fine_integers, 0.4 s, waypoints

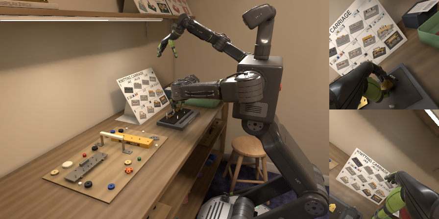R 563 -179 385, 0 0 -100, 100 0 0, 96, tips 15 -12 123, 21 106 124, 4 106 125, -13 107 122, -28 104 102. L 490 -178 53, 1 0 -100, -100 5 -1, 23, tips 15 -26 125, 24 -63 125, 6 -65 125, -10 -43 56, -22 -42 51. Base. Camera -33 1055 574, 42 -83 -37, -90 -44 -1
56279,-17853,38498,-22206,-22203,13,9600,1493,-1203,12306,2112,10564,12424,394,10633,12532,-1255,10668,12163,-2816,10435,10223,49001,-17826,5348,-21616,22766,-97,2330,1461,-2569,12475,2378,-6344,12524,599,-6452,12550,-1003,-4253,5607,-2176,-4165,5061,0,0,0

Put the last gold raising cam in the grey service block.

56296,-17857,38473,-22210,-22203,19,9600,1492,-1200,12307,2112,10562,12425,393,10631,12533,-1256,10666,12164,-2816,10434,10224,48997,-17911,4621,-21628,22784,-92,871,1582,-3006,12380,2372,-6141,12523,581,-6132,12447,-1055,-4206,5667,-2101,-4087,5126,-16,14,0
